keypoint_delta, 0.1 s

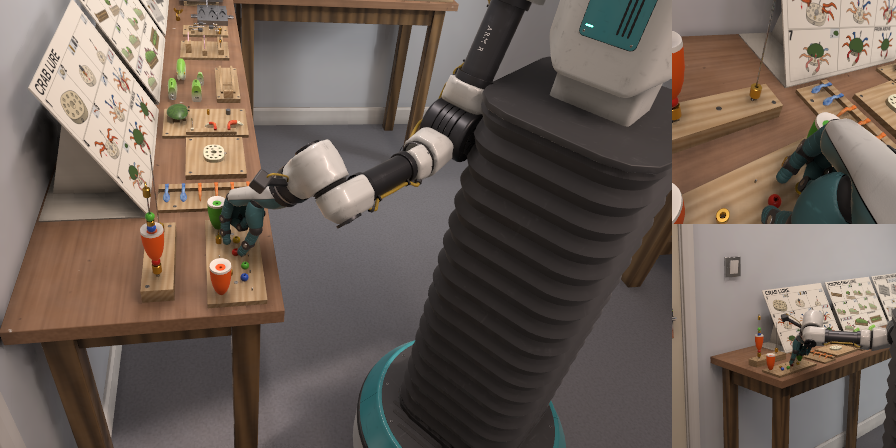R -112 655 744, -23 94 -25, -75 0 67, 13, tips 15 27 125, 16 66 126, 7 44 74, -10 40 66, -21 39 59. Base. Camera 691, 6 62 78, 100 -10 0

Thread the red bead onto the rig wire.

R500505499504499498497499504t500501500i500500500m500500500r500500500l500500499 B500500500
